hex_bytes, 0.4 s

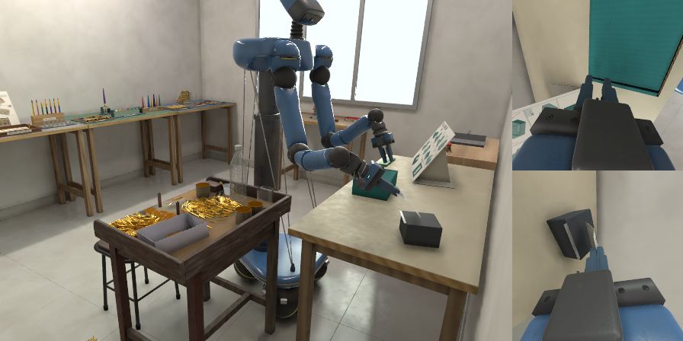R 483 430 1139, 86 47 -20, 46 -88 -11, 0. L 654 468 1673, 28 90 -34, -72 42 55, 20. Base. Camera 596, 1 30 95, 100 -2 0

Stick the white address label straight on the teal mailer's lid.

7FE81B7EC800800800FFA800800800800800800C83800800800
